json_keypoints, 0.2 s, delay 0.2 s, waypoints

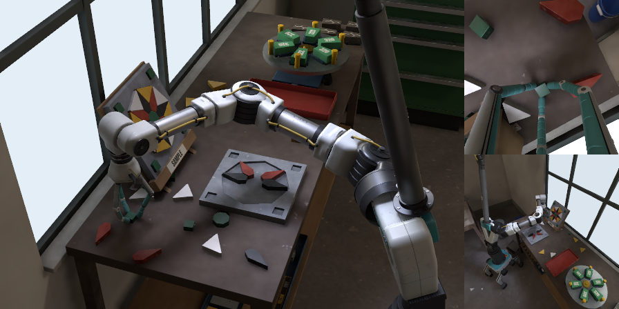R 761 -290 817, 0 0 -100, 100 2 0, 28, tips 0 -20 199, 17 10 199, -18 11 199. Base. Camera 565 953 1974, -6 -79 -61, -100 8 -1
{"arm": {"points": [761.9, -290.3, 936.8, 737.4, -290.2, 817.0, 785.3, -289.4, 816.7], "thumb": [0.0, -20.0, 199.4], "index": [17.2, 9.9, 199.4], "middle": [-18.3, 10.8, 199.3]}, "base": [0.0, 0.0, 0.000]}

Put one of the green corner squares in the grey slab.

{"arm": {"points": [761.7, -289.8, 946.8, 744.6, -290.4, 826.9, 778.0, -289.2, 826.8], "thumb": [0.0, -12.6, 197.7], "index": [8.2, 4.5, 196.8], "middle": [-8.9, 5.2, 196.5]}, "base": [0.0, -0.1, 0.000]}
